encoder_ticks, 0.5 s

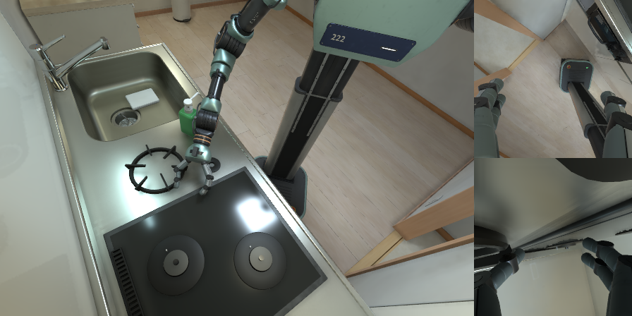R joints -25 30 94 22 -6 -74, 470 -397 882, 88 2 -47, 5 99 13, 78, tips 0 -48 146, 12 47 146, -12 47 146. L joints 14 125 138 -55 76 -51, 312 328 1287, 0 0 -100, 0 -100 0, 126, tips 0 75 145, 12 -74 147, -12 -74 147. Torso joints 849. Camera 800 -234 1574, -58 -4 -81, -22 97 10
1763,2387,3115,2297,1978,1205,78,0,-48,146,12,47,146,-12,47,146,2207,3468,3612,1419,2911,1464,126,0,75,145,12,-74,147,-12,-74,147,849

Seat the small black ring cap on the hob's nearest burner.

1751,2386,3152,2307,1980,1199,79,0,-49,146,12,47,146,-12,47,146,2204,3468,3613,1418,2908,1464,126,0,75,145,12,-74,147,-12,-74,147,849
